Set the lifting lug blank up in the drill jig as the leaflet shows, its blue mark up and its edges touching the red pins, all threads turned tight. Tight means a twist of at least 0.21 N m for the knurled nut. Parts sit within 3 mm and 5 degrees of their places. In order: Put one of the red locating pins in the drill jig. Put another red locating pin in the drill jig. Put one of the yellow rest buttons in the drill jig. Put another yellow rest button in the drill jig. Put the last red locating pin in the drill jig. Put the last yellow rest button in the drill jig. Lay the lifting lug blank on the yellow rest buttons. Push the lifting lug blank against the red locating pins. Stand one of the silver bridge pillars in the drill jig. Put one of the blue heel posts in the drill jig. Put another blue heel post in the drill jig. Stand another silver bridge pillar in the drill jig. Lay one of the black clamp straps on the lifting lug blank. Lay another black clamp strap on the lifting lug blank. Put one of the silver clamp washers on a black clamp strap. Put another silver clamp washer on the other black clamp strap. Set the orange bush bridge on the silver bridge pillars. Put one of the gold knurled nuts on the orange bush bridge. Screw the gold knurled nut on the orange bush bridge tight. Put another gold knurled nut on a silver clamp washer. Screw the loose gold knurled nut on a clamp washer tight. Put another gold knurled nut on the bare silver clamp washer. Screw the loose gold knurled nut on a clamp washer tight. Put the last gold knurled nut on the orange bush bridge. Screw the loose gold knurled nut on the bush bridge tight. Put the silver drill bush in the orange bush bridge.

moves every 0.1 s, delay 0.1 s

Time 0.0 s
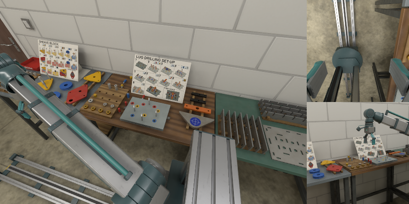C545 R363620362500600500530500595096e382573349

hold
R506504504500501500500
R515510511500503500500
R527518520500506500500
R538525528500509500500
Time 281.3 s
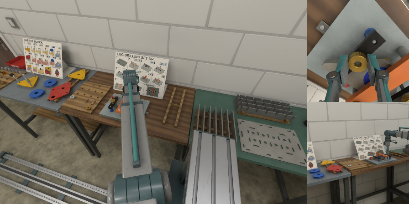C546 R466674410500600500417500445031e470618385

R500500500500431501500
R500500500500430501500
R500500500500430501500
R500500500501430500500
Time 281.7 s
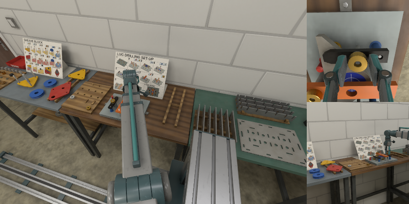C546 R466674410499600499484499401036e471618385

R500500500501431500500
R500500500501431500500
R500500500500431500500
R500500500500430500500
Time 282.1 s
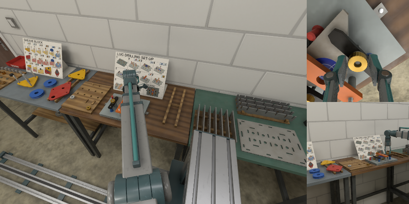C546 R466674410499600500570500428036e470618385

R500500500500430500500
R500500500500430500500
R500500500500430501500
R500500500500430501500
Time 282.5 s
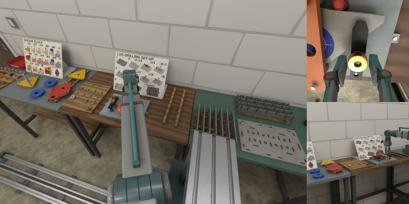C546 R466674410500600500600500494036e470618385

R500500500500431500500
R500500500501431500500
R500500500501431500500
R500500500501430501500
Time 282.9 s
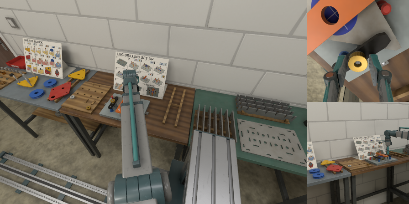C546 R466674410500600500564501577036e470618385

R500500500500430500500
R500500500500430500500
R500500500500430500500
R500500500501430500500
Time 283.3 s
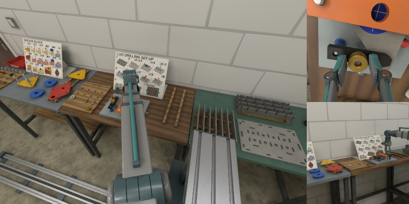C546 R466674410500600499486500599036e470618385

R500500500501431501500
R500500500501431501500
R500500500500431500500
R500500500500438500483
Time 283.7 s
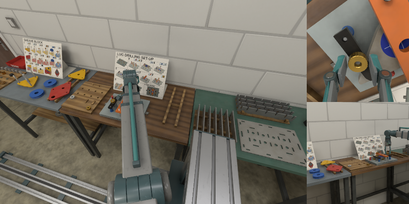C546 R466674410499600500423499564036e471618385

R500500500500476500500
R500500500500521500500
R500500500500553500500
R500500500500566500500
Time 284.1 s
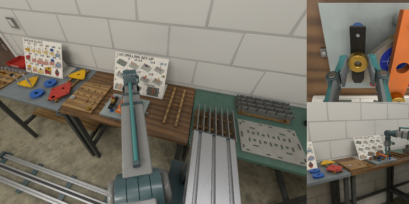C546 R466674410499600500405500531031e471618385

R500500500500569500500
R500500500499570500500
R500500500499569500500
R500500500499569500500
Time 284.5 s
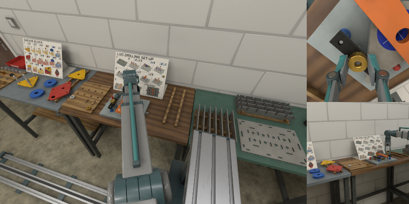C546 R466674410499600500466500594031e471618385

R500500500499569499500
R500500500499570499500
R500500500499570500500
R500500500499570500500
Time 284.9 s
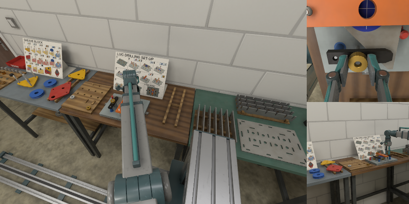C546 R466674410500600500537500593031e470618385

R500500500499569500500
R500500500499569500500
R500500500499569500500
R500500499499570500500
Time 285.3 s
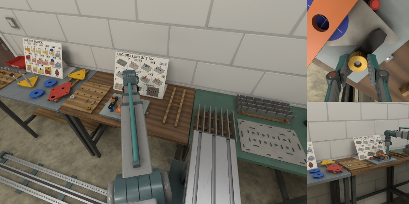C546 R466674410500600500597500525031e470619385

R500500499500570500500
R500500499500570500500
R500500499500569500500
R500500499500569500500
